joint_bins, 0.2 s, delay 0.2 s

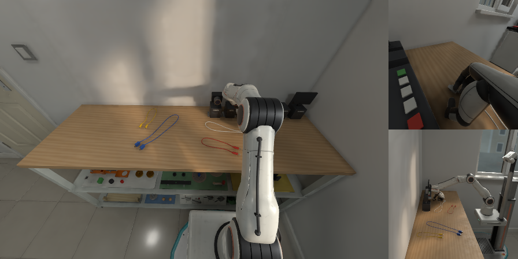R joints 3 40 76 -71 101 133, 682 -212 12, 30 -36 -89, -82 -58 -4, 12, tips 24 43 155, 25 91 156, 9 62 105, -14 57 94, -30 56 84. Torso joints 365. Base. Camera 24 159 614, 70 2 -71, 3 -100 0

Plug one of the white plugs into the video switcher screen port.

127 119 141 130 124 133 24 128 128 128 128 128 128 128 128 128 128 128 128 128 128 128 128 128 128 128
